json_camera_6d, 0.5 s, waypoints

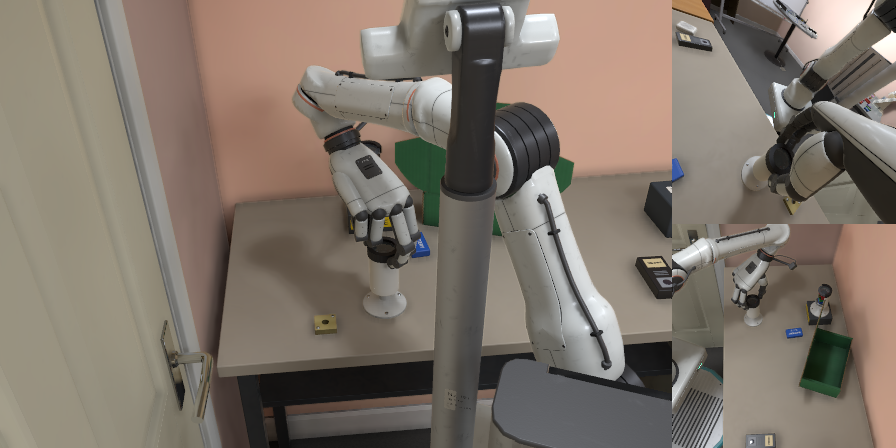R 87 41 1219, 6 83 56, 59 42 -69, 55, tips 19 26 177, 34 102 178, 9 102 178, -14 61 79, -31 60 72. Base. Camera 854, -5 -83 -56
{"arm": {"position": [0.087, 0.041, 1.219], "rotation": [0.805, -0.372, 0.462, 0.590, 0.424, -0.687], "gripper": 0.055, "thumb": [0.019, 0.026, 0.177], "index": [0.034, 0.102, 0.178], "middle": [0.009, 0.102, 0.178], "ring": [-0.014, 0.061, 0.079], "little": [-0.031, 0.060, 0.072]}, "base": [0.000, 0.000, 0.000]}

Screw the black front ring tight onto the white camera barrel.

{"arm": {"position": [0.087, 0.043, 1.218], "rotation": [0.696, -0.433, 0.572, 0.715, 0.354, -0.603], "gripper": 0.068, "thumb": [0.021, 0.021, 0.177], "index": [0.034, 0.110, 0.178], "middle": [0.009, 0.110, 0.178], "ring": [-0.014, 0.059, 0.084], "little": [-0.031, 0.058, 0.076]}, "base": [0.000, 0.000, 0.000]}
